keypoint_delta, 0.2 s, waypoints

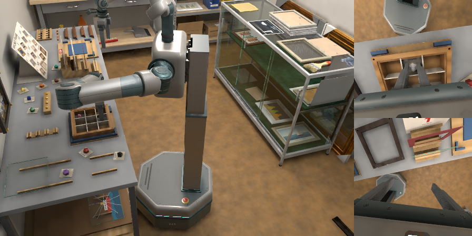R -443 936 1942, 0 100 0, 5 0 100, 128. L -403 1153 1415, 0 100 0, 31 0 -95, 24. Base. Camera 1190, 1 63 78, 100 -2 0

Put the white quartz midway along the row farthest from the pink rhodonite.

R500500500500500500500500500 L500507500493499523507499478 B500500500
